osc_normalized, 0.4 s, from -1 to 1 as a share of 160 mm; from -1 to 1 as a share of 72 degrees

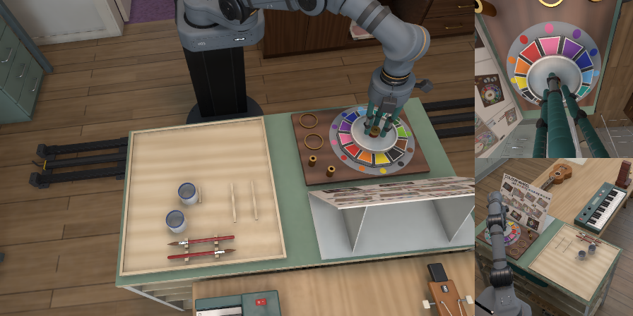R 548 468 72, 8 6 -100, -80 -60 -10, 35. Base. Camera 1062 66 880, -50 -1 -87, 9 99 -7

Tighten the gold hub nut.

[0.000, 0.000, 0.000, -0.049, -0.040, 0.674, 0.45, 0.000, 0.000, 0.000]
